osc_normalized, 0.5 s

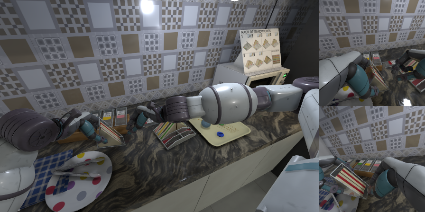R 598 -176 176, 17 67 -72, 97 -25 -1, 0, tips 21 44 153, 24 73 155, 8 54 93. L 621 -66 190, -11 -49 -87, -98 20 1, 51, tips 22 -22 153, 30 -94 155, 5 -94 154. Base. Head -34 35. Camera 176 -50 595, 68 -46 -57, -56 -83 0

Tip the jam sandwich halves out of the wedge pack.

[0.002, 0.002, -0.003, 0.000, 0.000, 0.000, 1.00, 0.000, 0.000, 0.000, 0.000, 0.000, 0.000, 0.000, 0.000, 0.000, -0.006, -0.033, 0.135, 0.312, -0.069, 0.006, 0.38, 0.000, 0.000, 0.000, 0.000, 0.000, 0.000, 0.000, 0.000, 0.000, 0.000, 0.000, 0.000, 0.000, 0.000]
